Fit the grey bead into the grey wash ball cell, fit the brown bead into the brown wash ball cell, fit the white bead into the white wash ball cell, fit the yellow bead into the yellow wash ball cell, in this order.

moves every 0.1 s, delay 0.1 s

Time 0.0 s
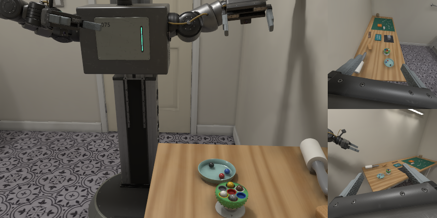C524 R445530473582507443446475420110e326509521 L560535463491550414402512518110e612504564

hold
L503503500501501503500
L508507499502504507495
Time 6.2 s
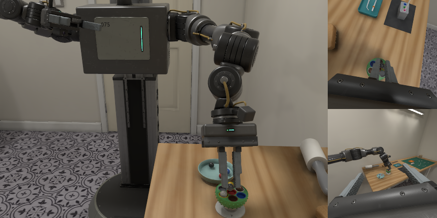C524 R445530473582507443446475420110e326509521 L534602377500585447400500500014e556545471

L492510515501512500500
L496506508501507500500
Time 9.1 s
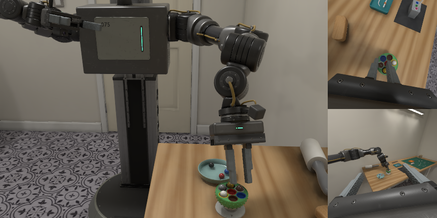C524 R445530473582507443446475420110e326509521 L541603383504585448400500492023e564547474

hold
L500505500
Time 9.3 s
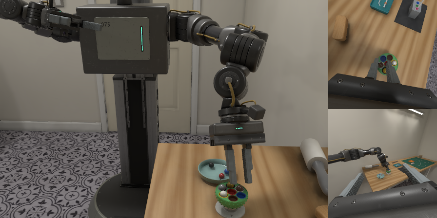C524 R445530473582507443446475420110e326509521 L541603383504585448400500491023e564547474

L500509500
L501510501
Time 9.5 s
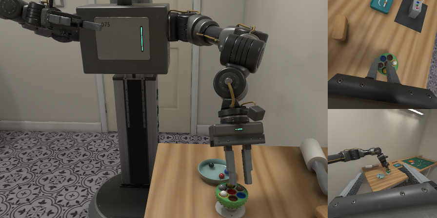C524 R445530473582507443446475420110e326509521 L541605383504585448400500491023e564547474

L501506500
L500502500
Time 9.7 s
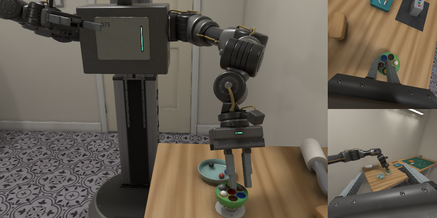C524 R445530473582507443446475420110e326509521 L541607383504585448400500491023e564549474

hold
L499500500500501500478
hold
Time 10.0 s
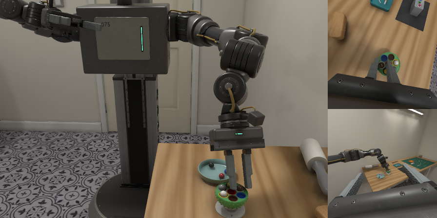C524 R445530473582507443446475420110e326509521 L541607383504585448400500491023e564549474

L500500500
hold
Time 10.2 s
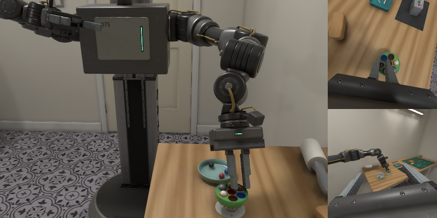C524 R445530473582507443446475420110e326509521 L541607383504585448400500492016e564549474

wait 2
L500494500
L500488499500499500500
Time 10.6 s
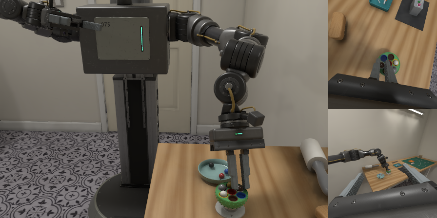C524 R445530473582507443446475420110e326509521 L541607383504585448400500492014e564549474

L497485496499497500500
L493488491499494500500
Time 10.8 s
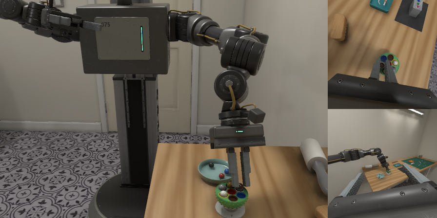C524 R445530473582507443446475420110e326509521 L541605382504585448400500492014e564548474

L490496485499490500500
L488505482500488500500
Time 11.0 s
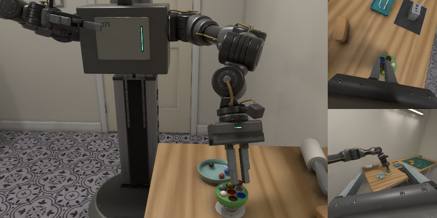C524 R445530474582507443446475420110e326509521 L540602381506585447401500488014e561546472

L491509487500490499500
L496506493499495499500
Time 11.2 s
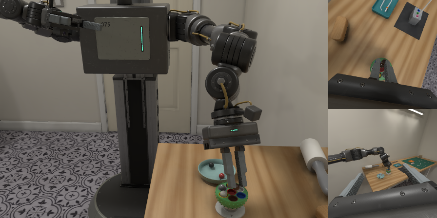C524 R445530473582507443446475420110e326509521 L537603377510585448402499479014e552545470

L500502498499498500500
L501500500
